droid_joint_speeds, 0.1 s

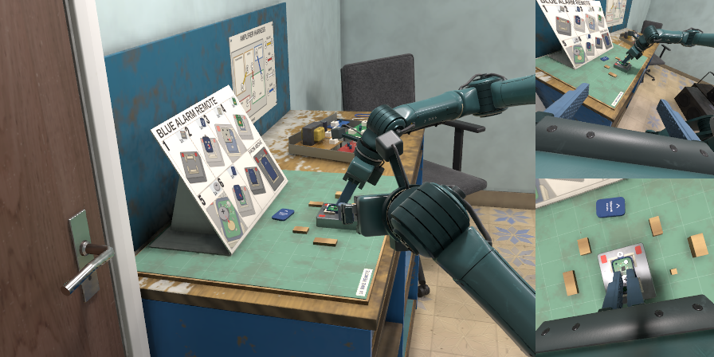R joints 48 65 -57 109 -130 74 57, 500 -351 60, 44 -11 -89, -24 -97 0, 8. L joints 32 34 -11 111 -79 79 -39, 446 111 249, 12 -93 -34, -99 -13 1, 110. Torso joints 429. Base. Camera 516 854 578, 12 -93 -35, -99 -10 -6

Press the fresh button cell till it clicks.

[0.00, 0.00, 0.00, 0.00, 0.00, 0.00, 0.00, 0.92, 0.00, 0.00, 0.00, 0.00, 0.00, 0.00, 0.00, 0.00, 0.000, 0.000, 0.000, 0.00]
